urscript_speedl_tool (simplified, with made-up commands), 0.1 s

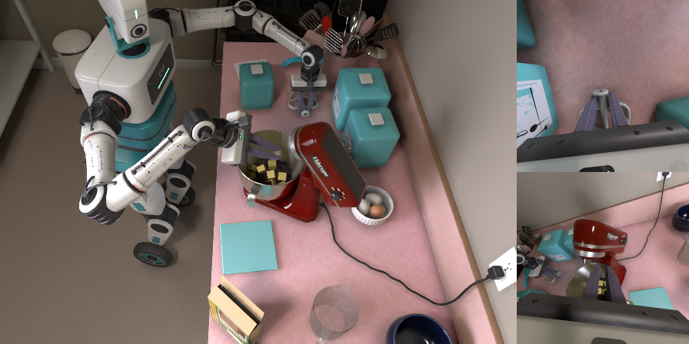R 71 860 660, 71 67 22, -9 39 -92, 14. L 222 1169 1113, 0 100 -8, -100 0 -5, 25. Base. Camera 1186, 3 82 57, 100 -3 0

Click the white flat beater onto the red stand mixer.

right: speedl(in_tool([0.000, 0.000, 0.000, 0.00, 0.00, 0.00]), a=5)
right: rq_move(227)
left: speedl(in_tool([0.011, -0.002, -0.139, 0.00, 0.00, 0.00]), a=5)
left: rq_move(255)
set_base([0.000, 0.000, 0.00])
